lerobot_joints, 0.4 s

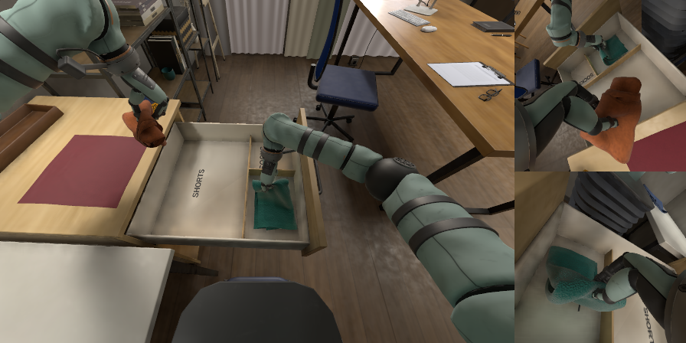R joints 77 27 -62 71 133 -117 -55, 488 -48 707, 6 -15 -99, -88 45 -13, 3, tips 5 29 104, 18 40 105, 5 47 107. L joints 89 67 -51 90 139 -121 6, 551 263 942, -8 46 -88, -15 87 47, 7, tips 19 -19 105, 18 -40 105, 3 -37 105. Torso joints 140. Base. Head 0 42. Camera 214 1 1232, 54 0 -84, 0 -100 0
{"right_j1.pos": 76.6, "right_j2.pos": 26.7, "right_j3.pos": -61.7, "right_j4.pos": 71.0, "right_j5.pos": 132.8, "right_j6.pos": -116.6, "right_j7.pos": -55.1, "right_grip.pos": 3, "right_thumb_x.pos": 4.9, "right_thumb_y.pos": 28.6, "right_thumb_z.pos": 103.7, "right_index_x.pos": 17.6, "right_index_y.pos": 40.3, "right_index_z.pos": 104.8, "right_middle_x.pos": 4.8, "right_middle_y.pos": 47.2, "right_middle_z.pos": 106.9, "left_j1.pos": 88.7, "left_j2.pos": 66.9, "left_j3.pos": -50.8, "left_j4.pos": 90.2, "left_j5.pos": 138.8, "left_j6.pos": -121.1, "left_j7.pos": 6.0, "left_grip.pos": 9, "left_thumb_x.pos": 19.1, "left_thumb_y.pos": -18.6, "left_thumb_z.pos": 104.7, "left_index_x.pos": 17.8, "left_index_y.pos": -40.1, "left_index_z.pos": 104.8, "left_middle_x.pos": 3.2, "left_middle_y.pos": -37.0, "left_middle_z.pos": 105.0, "t1.pos": 139.6, "forward.pos": 0.0, "left.pos": 0.0, "turn_left.pos": 0.0, "pan.pos": -0.1, "tilt.pos": 41.9}

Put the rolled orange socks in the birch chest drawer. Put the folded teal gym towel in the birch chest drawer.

{"right_j1.pos": 76.3, "right_j2.pos": 23.6, "right_j3.pos": -61.3, "right_j4.pos": 63.3, "right_j5.pos": 131.0, "right_j6.pos": -117.2, "right_j7.pos": -60.2, "right_grip.pos": 0, "right_thumb_x.pos": 15.4, "right_thumb_y.pos": 60.3, "right_thumb_z.pos": 88.6, "right_index_x.pos": 15.2, "right_index_y.pos": 21.1, "right_index_z.pos": 94.0, "right_middle_x.pos": 4.4, "right_middle_y.pos": 32.7, "right_middle_z.pos": 99.1, "left_j1.pos": 88.7, "left_j2.pos": 66.9, "left_j3.pos": -50.8, "left_j4.pos": 90.1, "left_j5.pos": 138.9, "left_j6.pos": -121.2, "left_j7.pos": 6.0, "left_grip.pos": 0, "left_thumb_x.pos": 16.4, "left_thumb_y.pos": -53.1, "left_thumb_z.pos": 91.7, "left_index_x.pos": 14.4, "left_index_y.pos": -19.0, "left_index_z.pos": 92.7, "left_middle_x.pos": 4.9, "left_middle_y.pos": -27.5, "left_middle_z.pos": 98.4, "t1.pos": 139.6, "forward.pos": -0.1, "left.pos": 0.0, "turn_left.pos": 0.0, "pan.pos": -0.1, "tilt.pos": 41.9}
